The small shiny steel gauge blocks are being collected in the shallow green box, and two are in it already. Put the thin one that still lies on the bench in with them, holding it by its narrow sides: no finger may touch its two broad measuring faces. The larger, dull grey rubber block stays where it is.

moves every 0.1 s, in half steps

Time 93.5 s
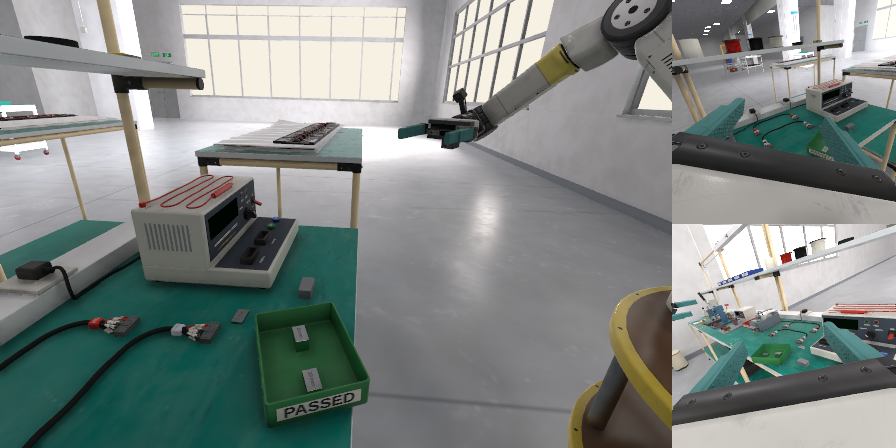C522 R550516433427507432432501574110e644461422 L531507263418507558556534575110e635433248

R502498498 L502500498
R494504492500502498500
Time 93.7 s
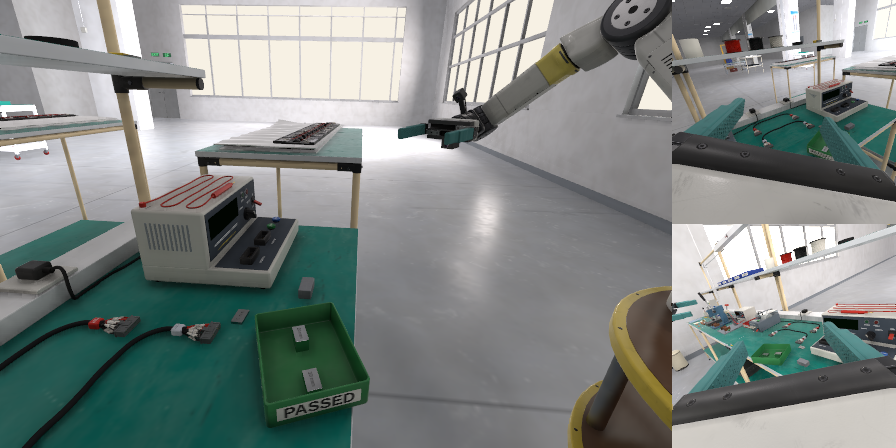C522 R549516433426507433432501574110e644461422 L531507263418507557556534575110e635433248

R481514481502504496500 L502498498
R464524466502508492500
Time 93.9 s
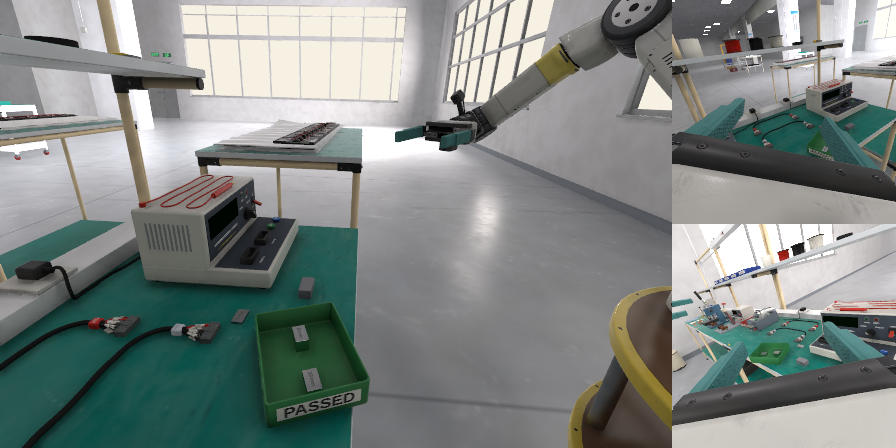C522 R546518431425509434434502575110e643460421 L531506263418507557556534575110e635433248

R448532453505512488500
R439538443507514486500
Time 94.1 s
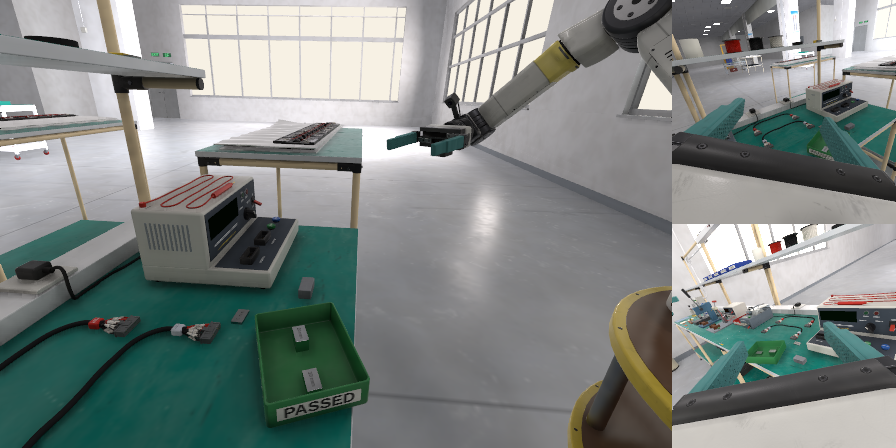C522 R540522425423514438438504578110e641458419 L531506263418507557556534575110e635433248

R433542438507518482500
R431544436507520478500
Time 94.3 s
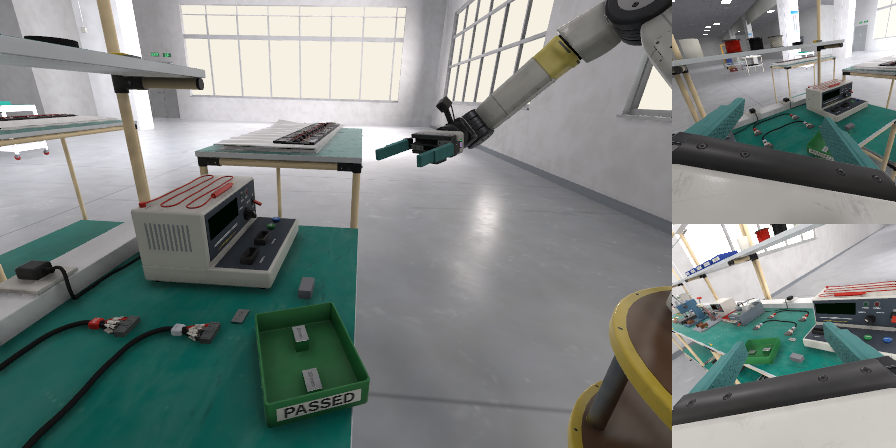C522 R532528418420520444444506582110e638456416 L531506263418507557556534575110e635433248

R431540434507522478460
R431540434509524478460
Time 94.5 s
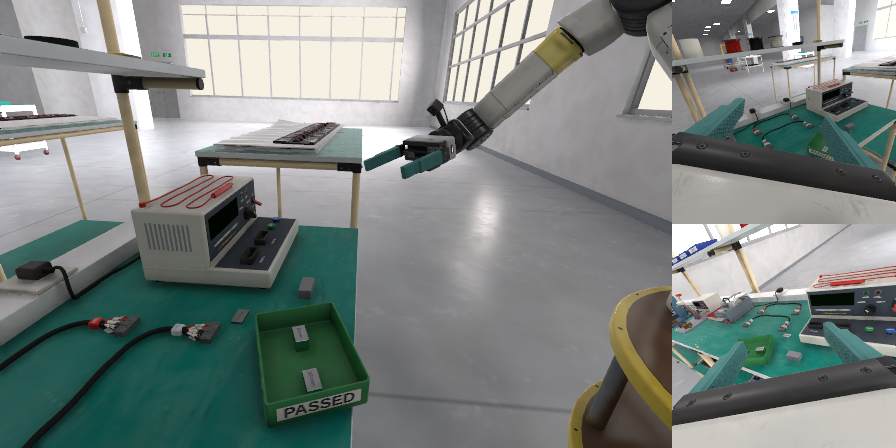C522 R526531413418526449449508586110e635453411 L531506263418507557556534575110e635432248

R431540436509524476460
R431540436509524474500
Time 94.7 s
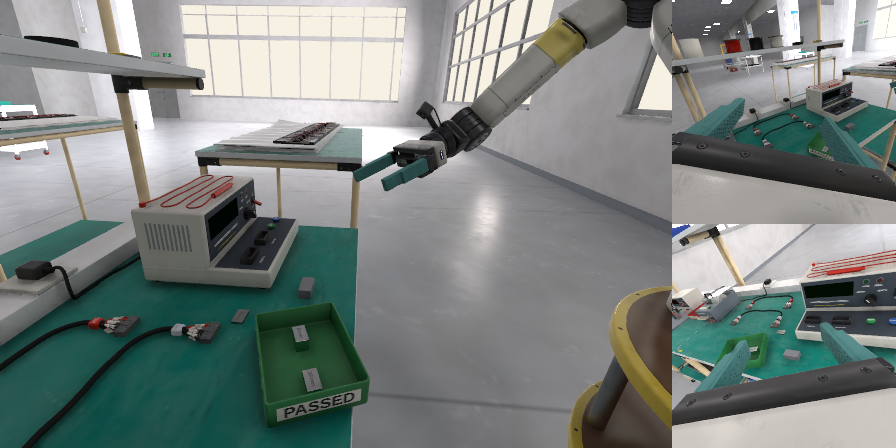C522 R517537404417537459460509591091e632450407 L531506262418507557556534575110e635432248

R431540436509524474460
R431540436509524476467
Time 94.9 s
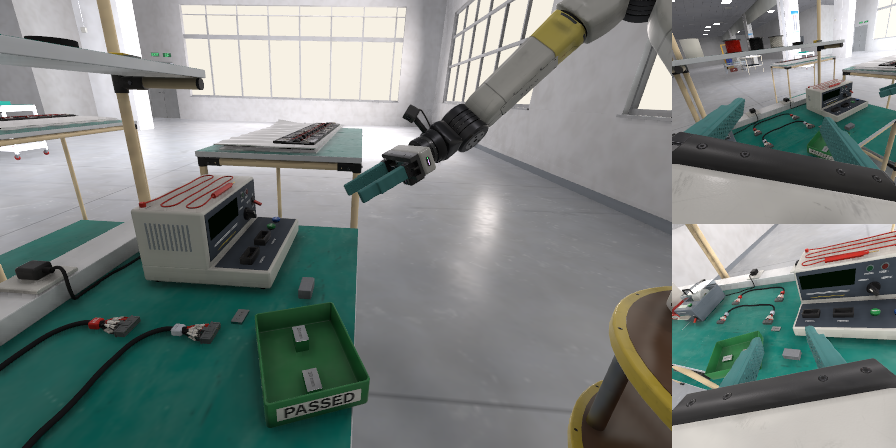C522 R509542397417546468468509594051e628449403 L531507262418507557556534575110e635432248

R431540438509526476500
R437538441507524476500
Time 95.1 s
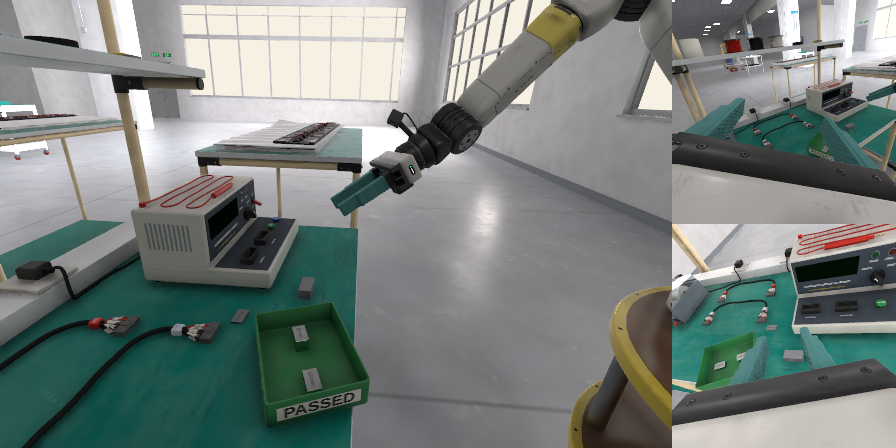C522 R502546391419554477478509597047e622449400 L531507262418507557556534575110e635432248

R443534445507522478500
R444534451507520480500
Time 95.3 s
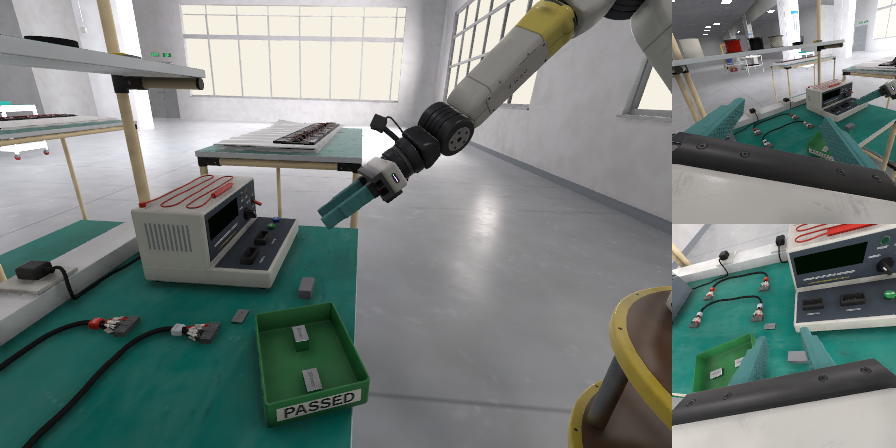C522 R496550385422561484486508599047e616449396 L531507262418507557556534575110e635432248

R446536451507518482500
R446534455507518484500
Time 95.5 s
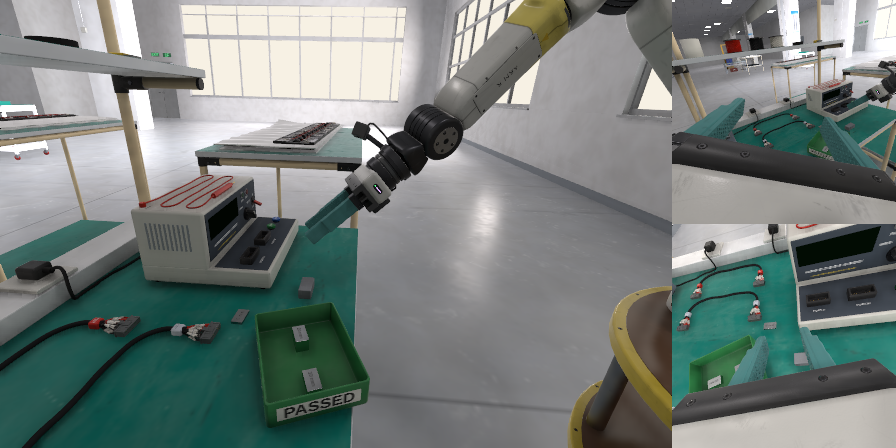C522 R490555379426566490493507600047e607450388 L531507262418507557556534575110e635432248

R440536453507518484500
R434542451507518482500
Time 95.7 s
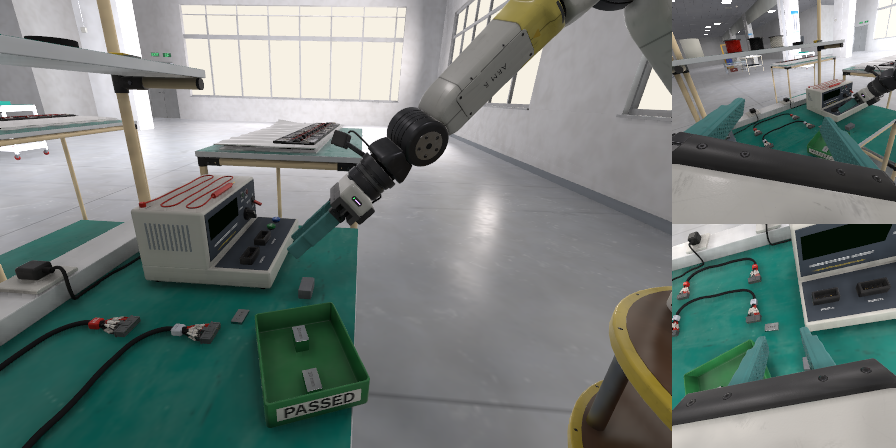C522 R485558376429570495498505600047e599451378 L531507262418507557556534575110e635432248

R430548452507518484500
R432550456507516486500e418554418
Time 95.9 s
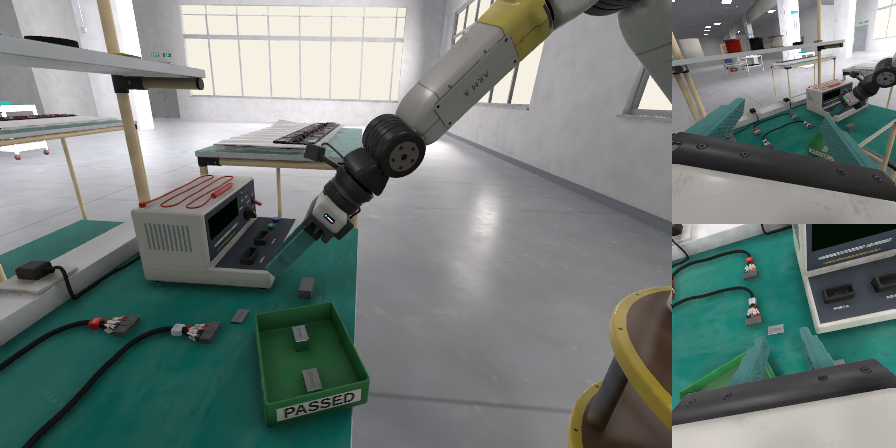C522 R476565369435576502506503600047e590455368 L531507262418507557556534575110e635432248

R440550465507512490500e431558444
R449548477504508494500e442558465
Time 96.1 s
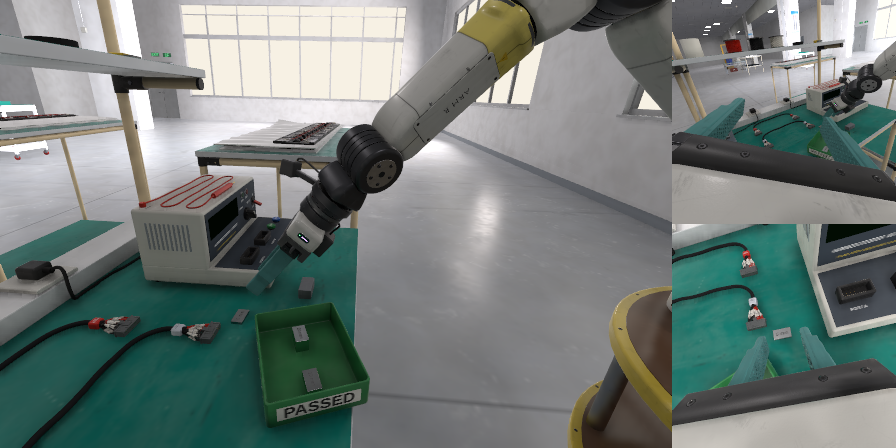C522 R471570366437578505509501600047e582461362 L531507262418507557556534575110e635432248

R463540488
R474532497
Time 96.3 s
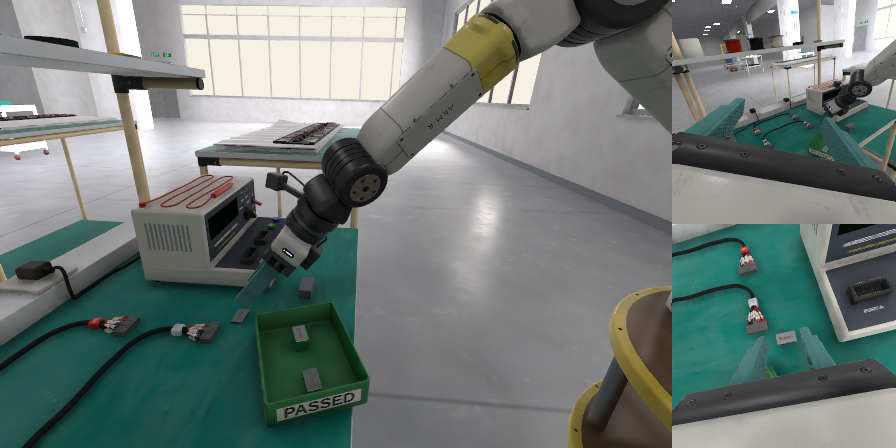C522 R466576364438578507511500599047e578466360 L531507262418507557556534575110e635432248

R486518499
R496506500
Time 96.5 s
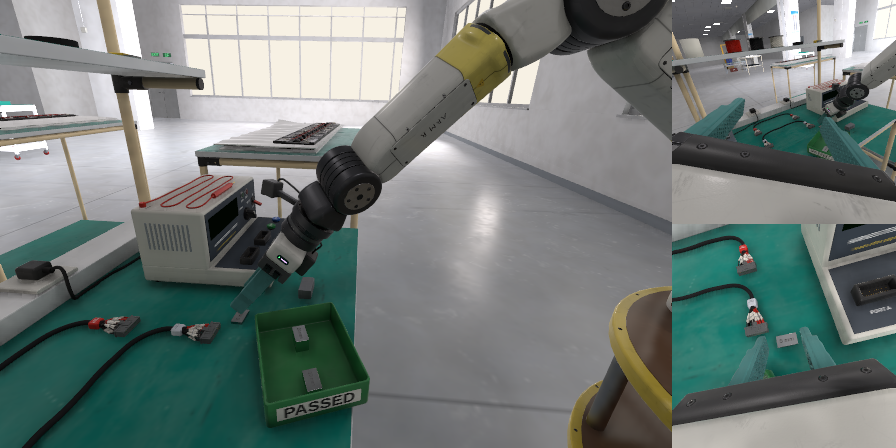C522 R465577364438578507511500599047e576469359 L531507262418507557556534575110e635432248

hold
hold
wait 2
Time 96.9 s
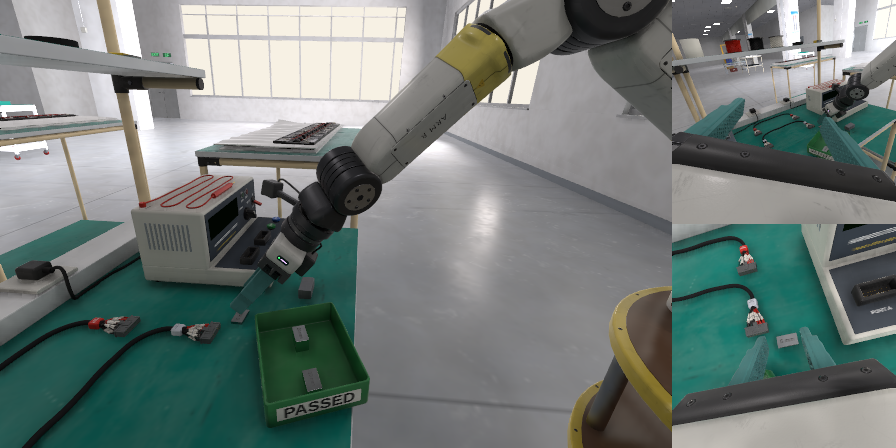C522 R464577364438578507511500599047e576469359 L531507262418507557556534575110e635432248

R502496502
R504496502
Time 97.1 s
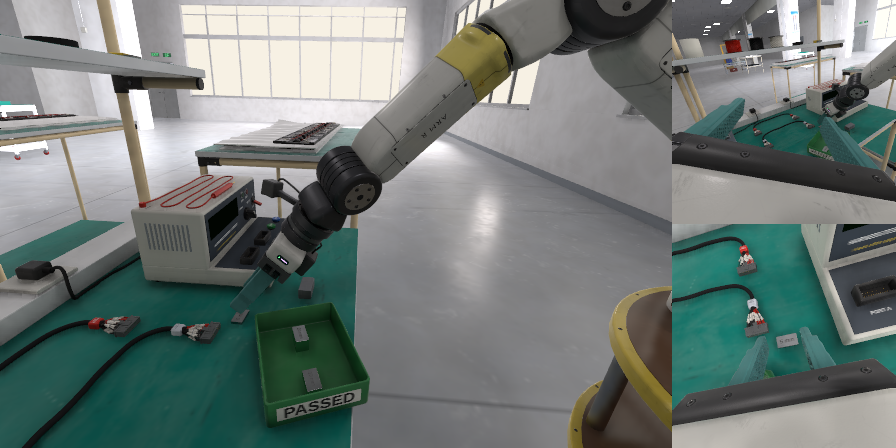C522 R464577364438578507511500599047e576469359 L531507262418507558556534575110e635432248

hold
hold
R500500500
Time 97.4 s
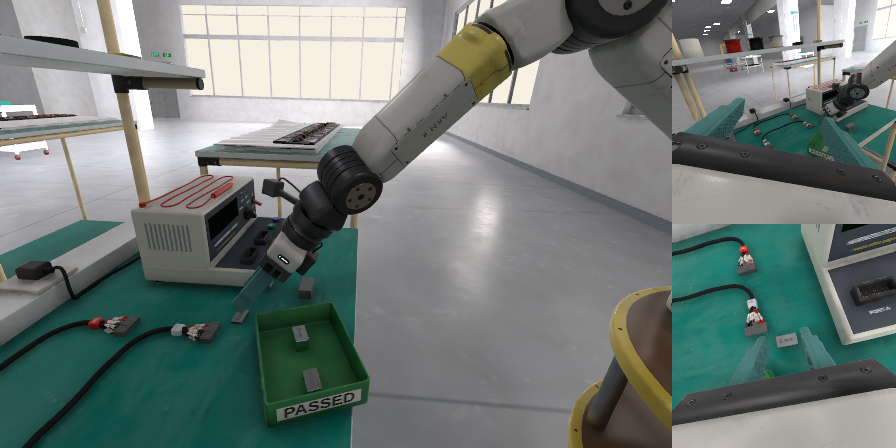C522 R465577364438578507511500599047e576468359 L531507262418507558556534575110e635432248

R494514502
R488530503
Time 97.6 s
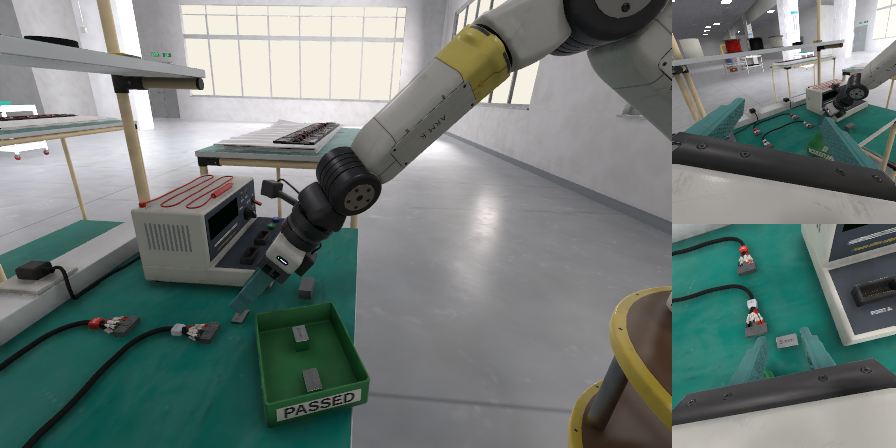C522 R464578364438578507511500599047e575470359 L531507262418507558556534575110e635432248

R484536503
R484532503500502502500
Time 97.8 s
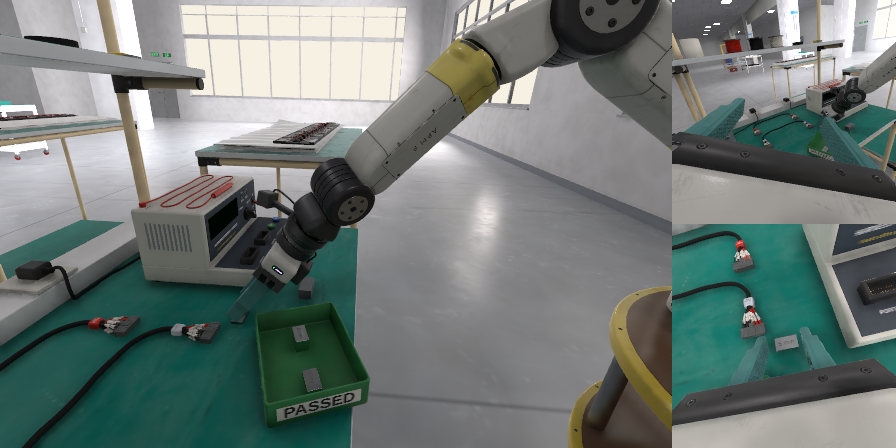C522 R462582364438578507511500599047e573473359 L531507262418507557556534575110e635432248

R490522503
R494510502
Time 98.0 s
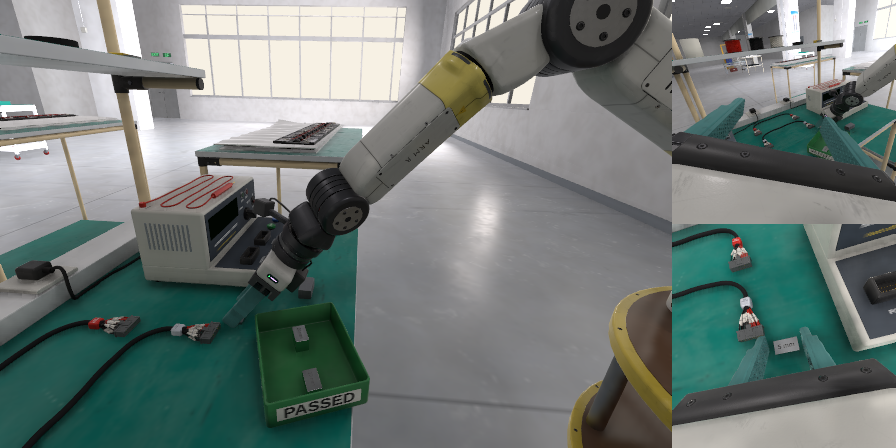C522 R460585364438578507511500599047e571476358 L531507262418507557556534575110e635432248

R500504502
hold
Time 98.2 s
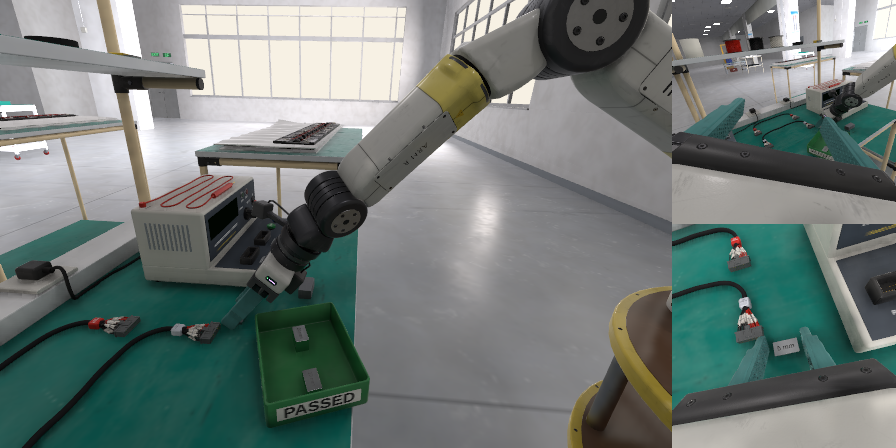C522 R460586365437578507511500599047e571476358 L531507262418507557556534575110e635432248

hold
R502498500500500500460
R502498500500500500460
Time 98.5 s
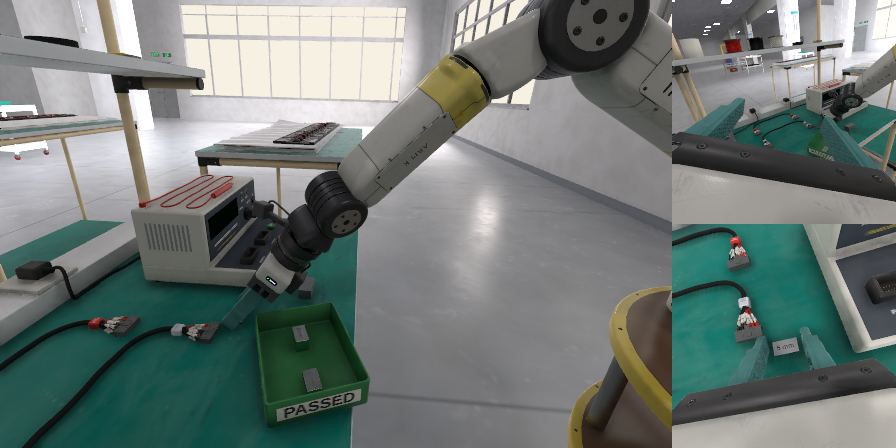C522 R460586365437578507511500599047e571476358 L531507262418507557556534575110e635432248

R502498500500500500460
hold
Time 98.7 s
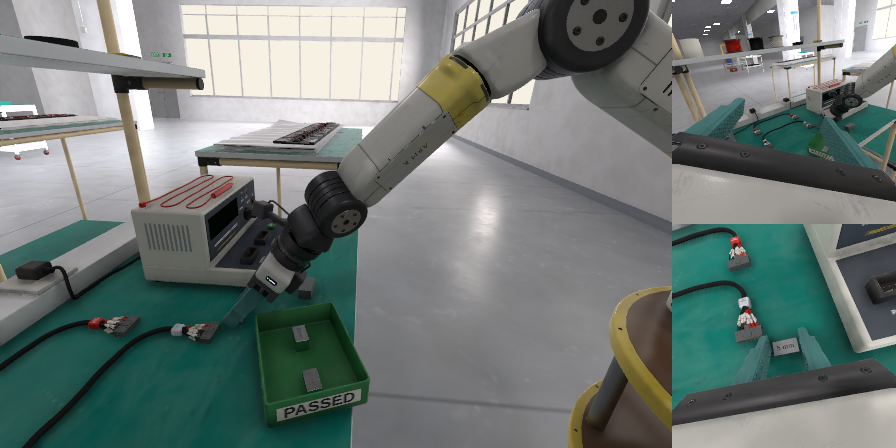C522 R460586365438578507511500599041e571476358 L531507262418507558556534575110e635432248

R502498500500500500466
hold
R502496500
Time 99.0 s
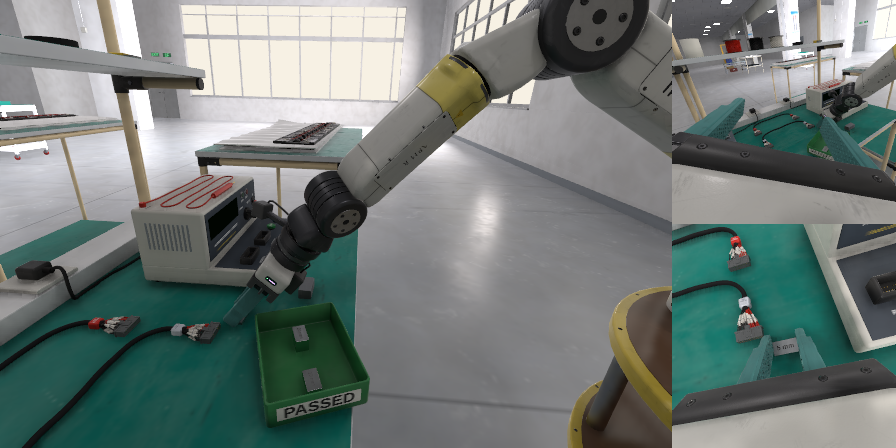C522 R460586365438578507511500599034e570476358 L531507262418507558556534575110e635432248

R502484500
R504470500
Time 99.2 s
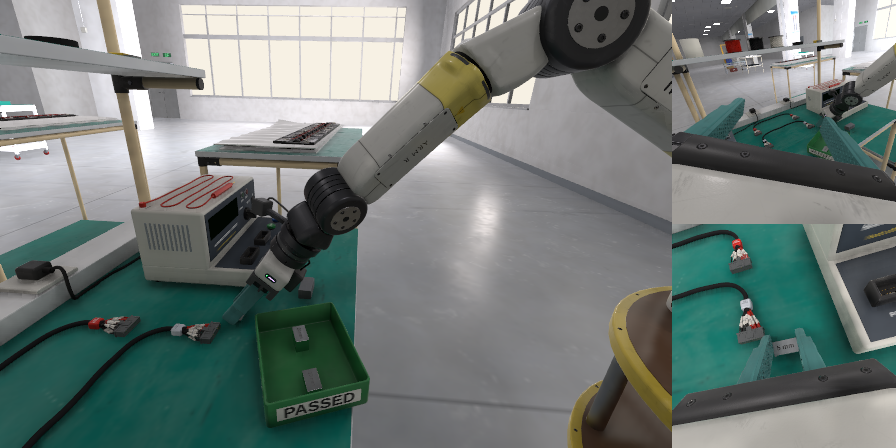C522 R460585364438578507511500599034e571476358 L531507262418507558556534575110e635432248

R508454494
R511446489
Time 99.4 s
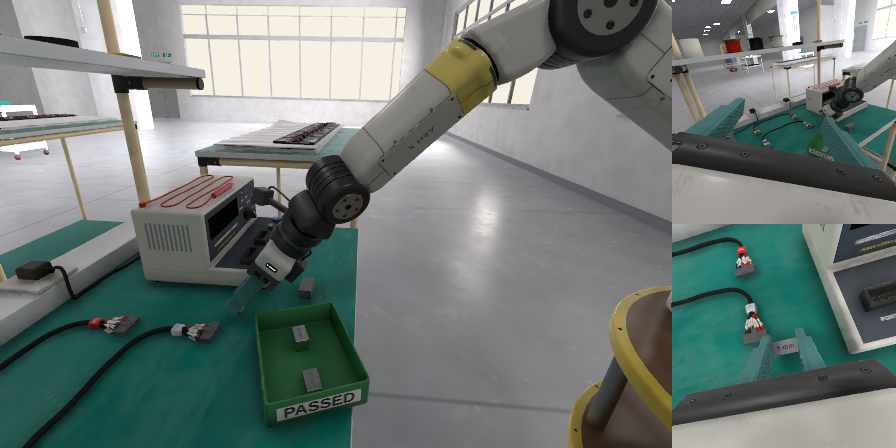C522 R461579364437578507511500599034e573473359 L531507262418507558556534575110e635432248

R513450487
R513464489
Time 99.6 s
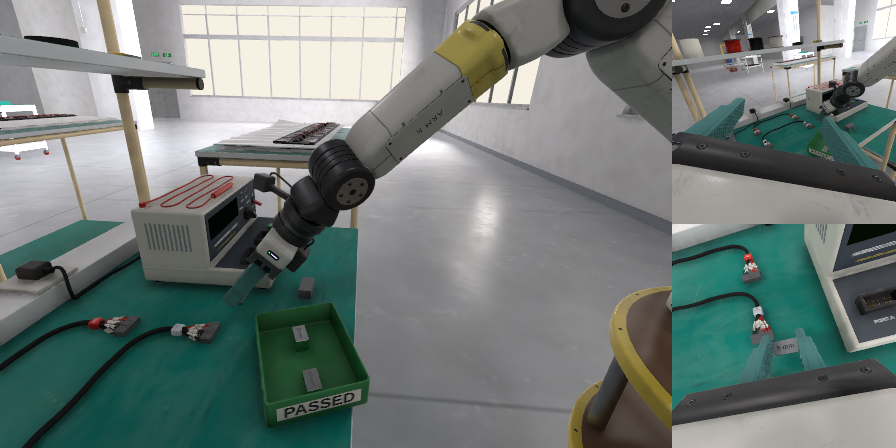C522 R462574362437578507511500599034e575469359 L531507262418507558556534575110e635432248

R508482492
R504494496
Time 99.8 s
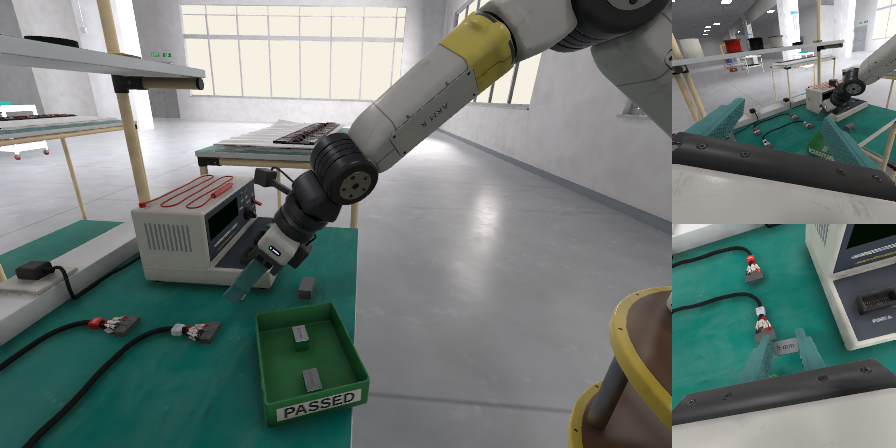C522 R462573362438578507511500599034e577468359 L531507262418507558556534575110e635432248

hold
hold
R513498485498494500500
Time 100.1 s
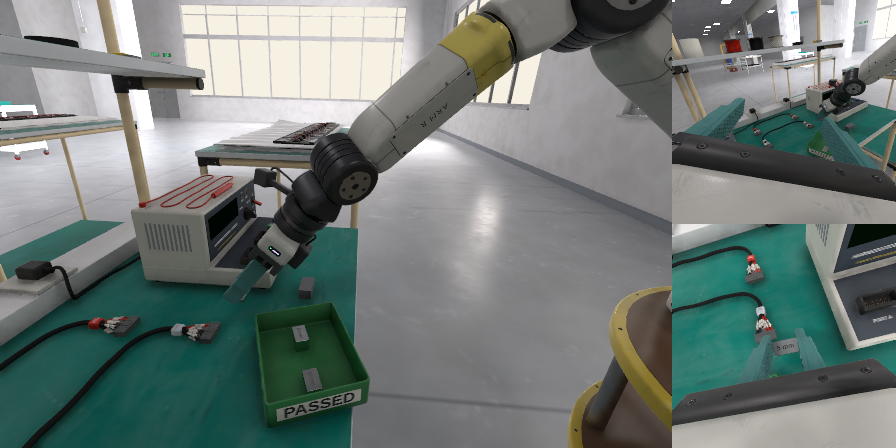C522 R463573361438578507511500599034e577468359 L531507262418507558556534575110e635432248

R526496467498488500500
R536496454500482500500
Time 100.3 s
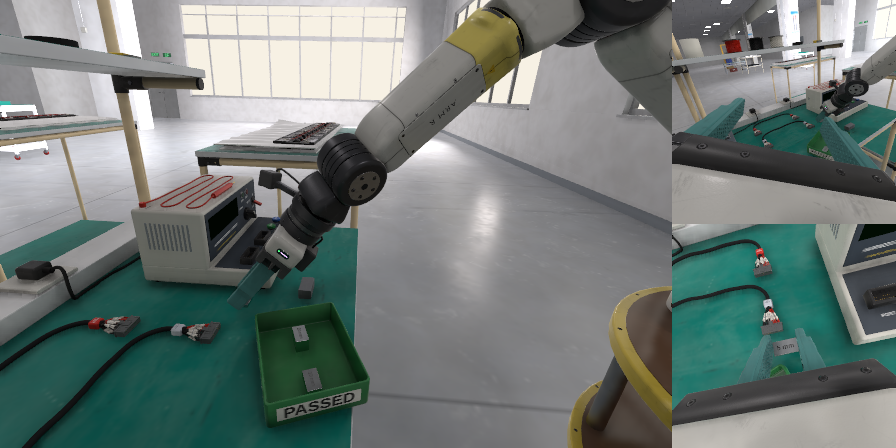C522 R466572357437578503506500600034e578466359 L531507262418507558556534575110e635432248

R541496444500476500500
R545498438500470500500
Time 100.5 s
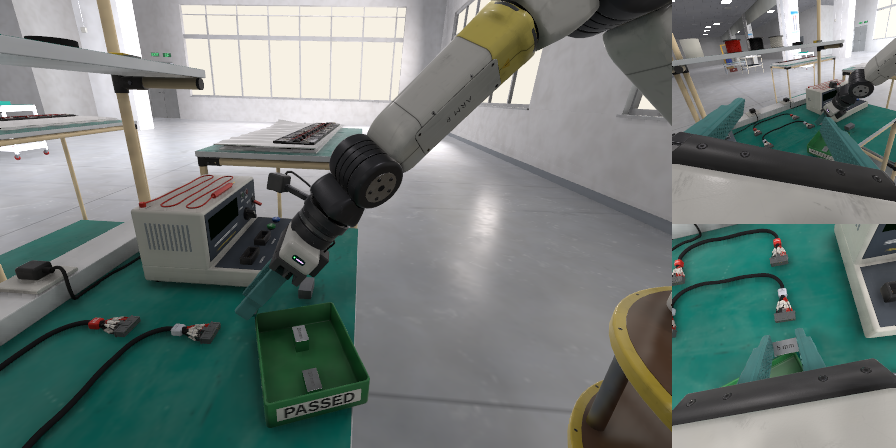C522 R470572350437578497496500600034e580463359 L531507262419507558556534575110e635432248

R547498434500466500500
R552502433498466500500
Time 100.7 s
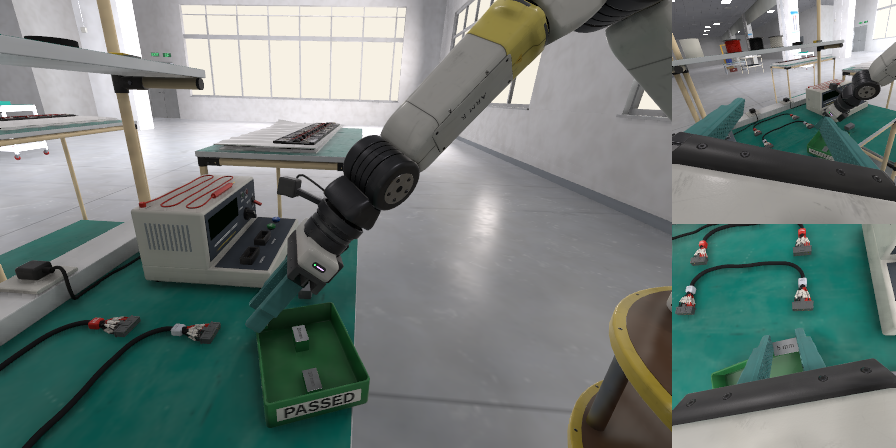C522 R475572343438578489483500599034e582461361 L531507262419507558556534575110e635432248

R554508431498470500500
R549520436500478500500
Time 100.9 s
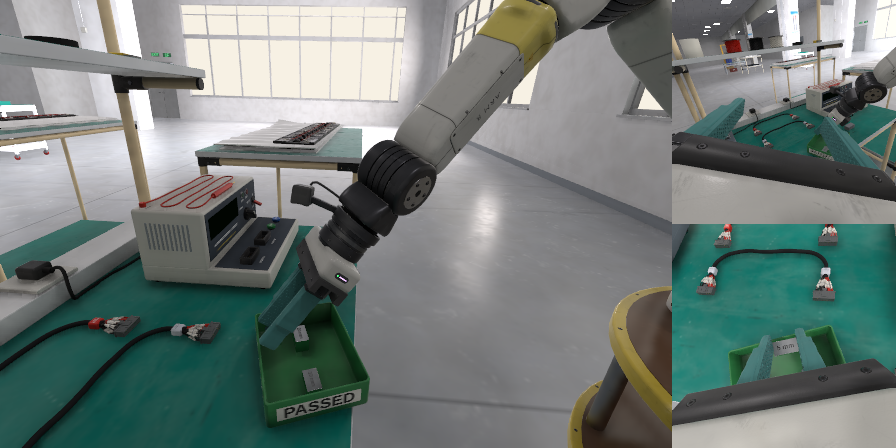C522 R481573336439578483473500596034e584459363 L531506262419507558556534575110e635432248

R541530446500488500500
R526540467
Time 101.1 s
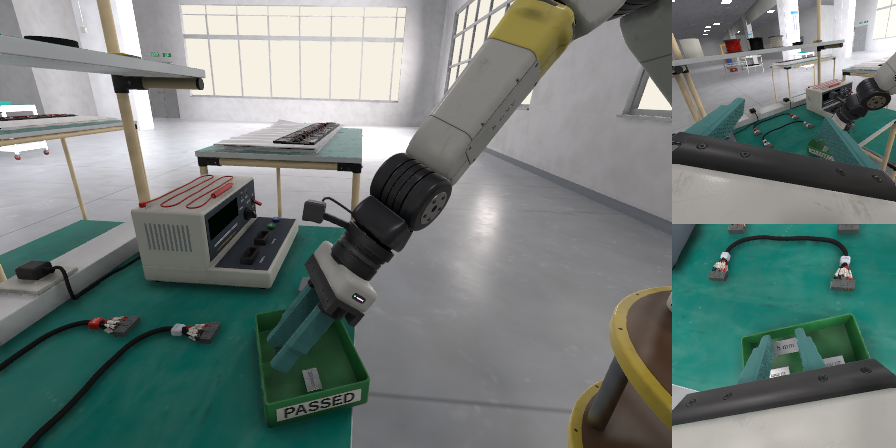C522 R485577330440578481469500595034e584459357 L531507262418507557556534575110e635432248

R511540489
R504534498
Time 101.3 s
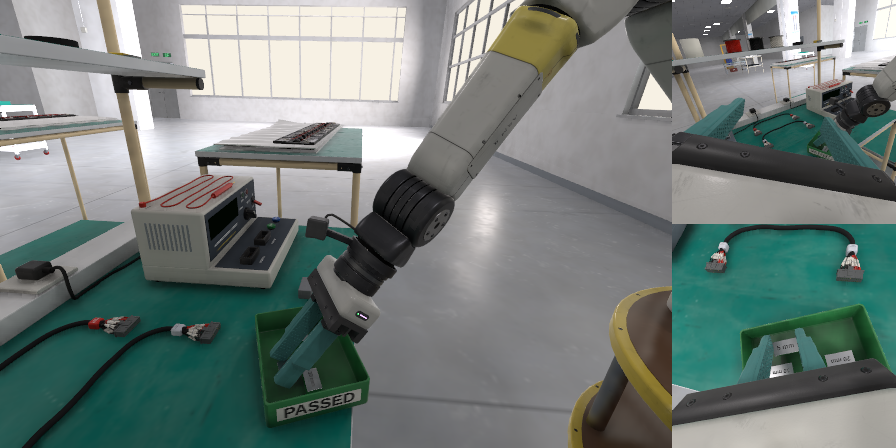C522 R485582330440578481470500595034e582460352 L531507262418507558556534575110e635432248

R502524500
R502512502500500500500
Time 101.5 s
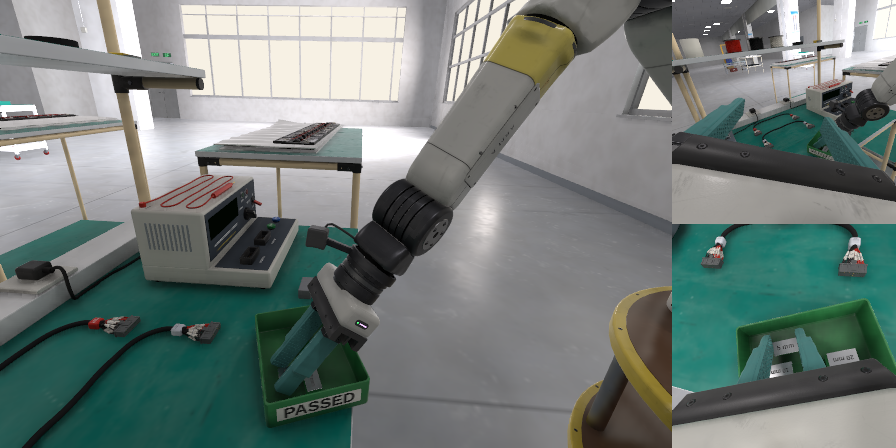C522 R485584330440578481470500595034e581462350 L531507262418507558556534575110e635432248

R502506502
hold
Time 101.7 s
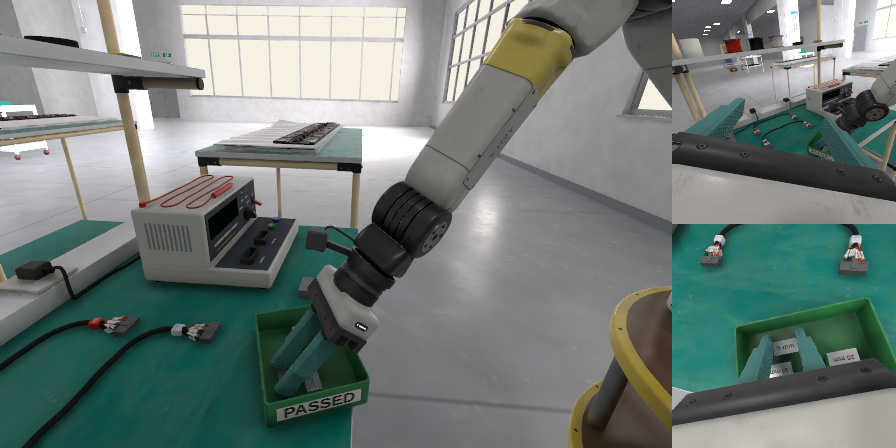C522 R485585330440578481469500595034e580462350 L531507262418507557556534575110e635432248

R502500500
hold
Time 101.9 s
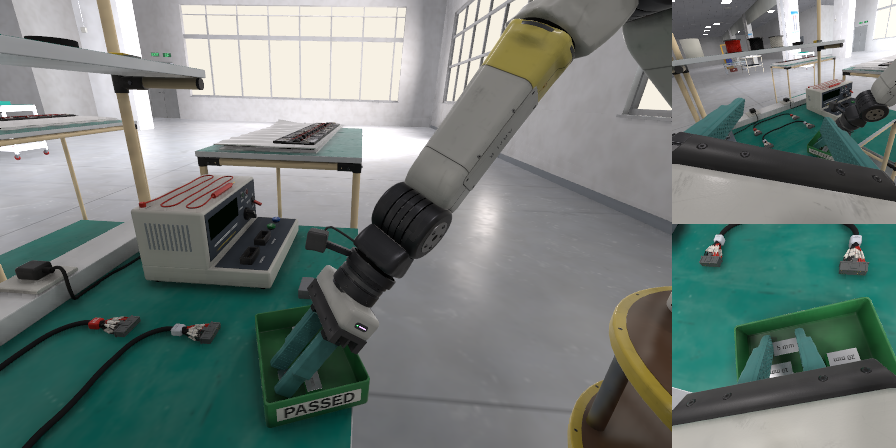C522 R485585330440578481470500595034e580462350 L531507262418507557556534575110e635432248

hold
R502498502500500500513
hold
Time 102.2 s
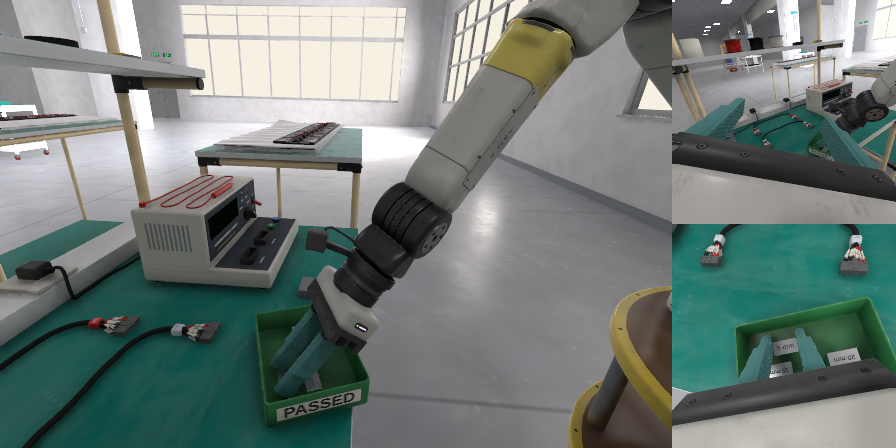C522 R485585330440578481469500595034e580462350 L531507262418507557556534575110e635432248

hold
hold
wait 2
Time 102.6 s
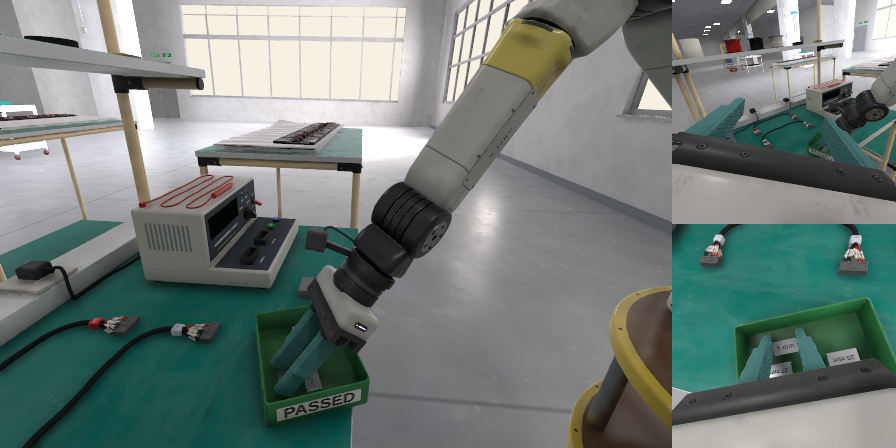C522 R485585330440578481470500595034e580462350 L531507262418507558556534575110e635432248

hold
hold
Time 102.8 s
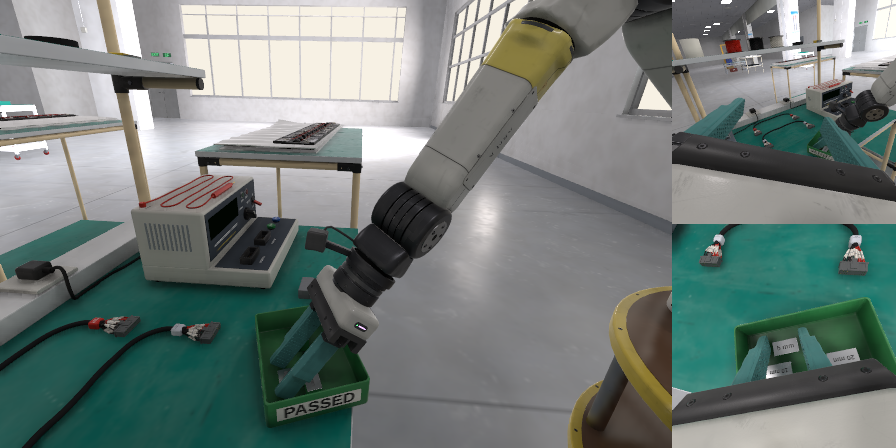C522 R485585330440578481470500595047e580462350 L531507262418507558556534575110e635432248

hold
hold
R504496500
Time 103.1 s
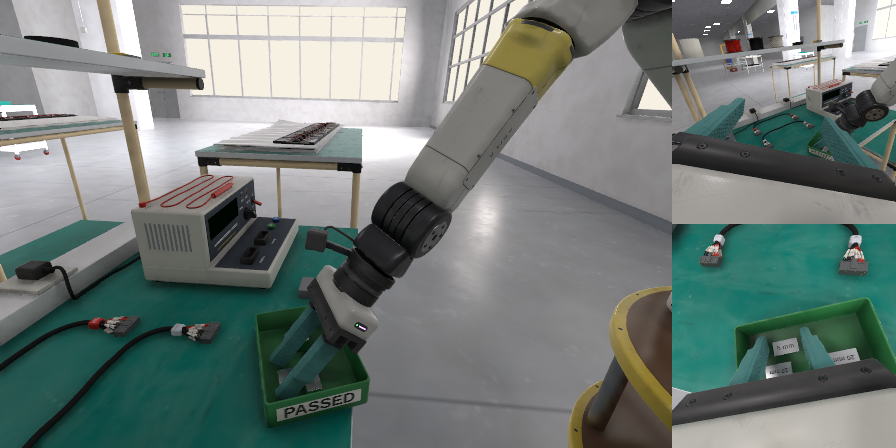C522 R485585330440578481470500595047e580462350 L531507262418507558556534575110e635432248

R510484503
R516468505
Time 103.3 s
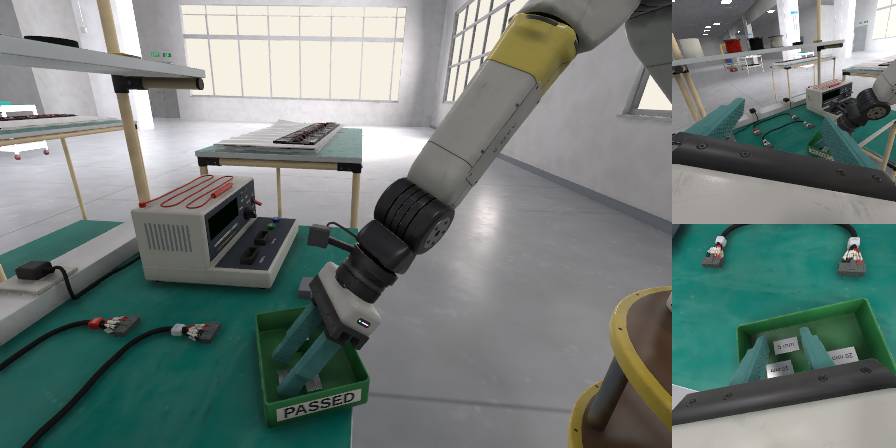C522 R486584330440578481470500595047e581461351 L531507262418507558556534575110e635432248

R528450507
R542436508
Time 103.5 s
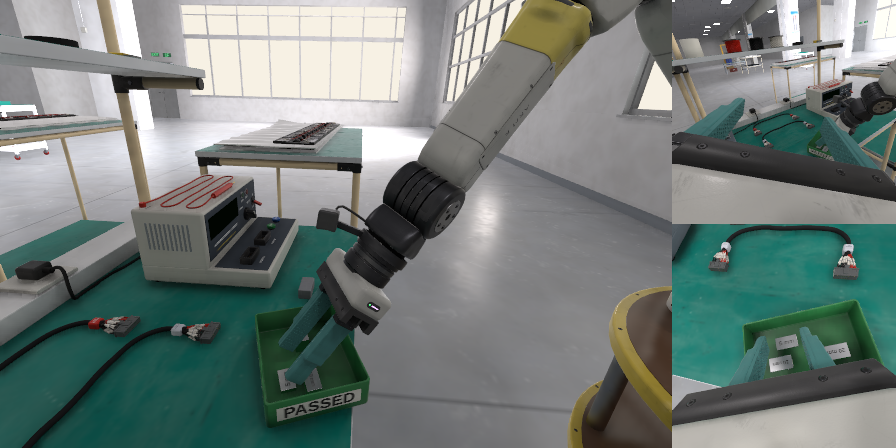C522 R490577331440578481470500595047e585457352 L531507262419507558556534575110e635432248

R556426511500500504500
R565424513498500506500e575442522
